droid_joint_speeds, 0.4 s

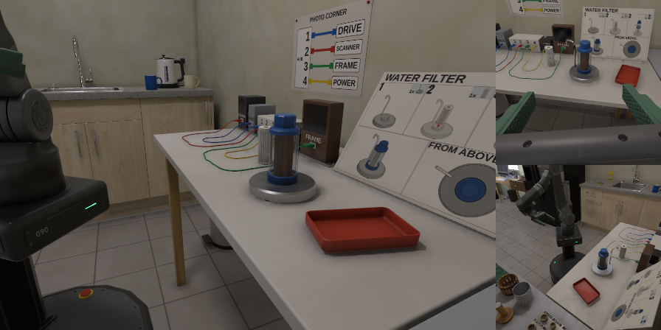R joints 64 18 100 64 104 50, 324 -162 1040, 60 76 -26, 80 -60 9, 110. Torso joints 358. Camera 737 -453 1033, -28 91 -31, 95 30 1

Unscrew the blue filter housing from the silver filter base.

[-0.16, -0.03, -0.04, -0.09, -0.04, 0.16, 0.36, 0.000]
